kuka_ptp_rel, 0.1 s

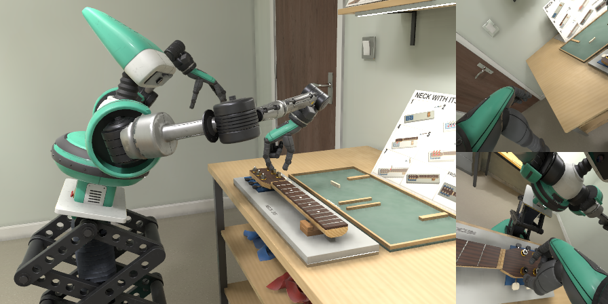R joints 122 38 -100 76 135 -107 -112, 517 -170 85, 0 0 -100, -91 41 0, 12, tips 15 28 124, 16 66 125, 6 43 74, -10 40 66, -22 39 59. L joints 111 75 -45 136 92 -104 58, 403 230 224, 0 0 -100, -100 0 0, 96, tips 15 12 123, 21 -106 124, 4 -106 125, -13 -107 122, -28 -104 102. Torso joints 115. Base. Camera 88 -1277 432, 24 94 -25, 97 -26 -5

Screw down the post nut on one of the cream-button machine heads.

R: PTP_REL {A1 0.31, A2 -0.06, A3 -1.38, A4 0.16, A5 0.35, A6 0.89, A7 -0.66}
L: PTP_REL {A1 -0.07, A2 0.08, A3 -0.02, A4 0.06, A5 -0.02, A6 0.09, A7 -0.01}
